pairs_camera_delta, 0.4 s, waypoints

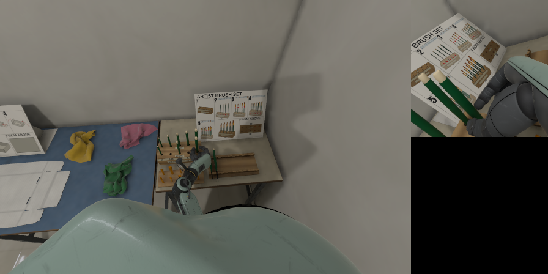R -42 65 937, -26 -46 85, 96 -20 18, 8, tips 19 37 149, 21 75 150, 8 52 87, -13 48 78. Base. Head 40 54. Camera 1677, 0 -58 -81

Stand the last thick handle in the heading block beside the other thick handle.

position x=+15 y=+13 z=-24 rotation rx=-7.6 ry=-1.0 rz=-0.5 grip=-1 thumb thumb_x=+0 thumb_y=+2 thumb_z=+0 index index_x=+0 index_y=-1 index_z=+0 middle middle_x=+0 middle_y=+1 middle_z=+2 ring ring_x=+0 ring_y=+0 ring_z=+2 | base forward=+0 left=+0 turn_left=+0.0 | head pan=-0.1 tilt=+0.0
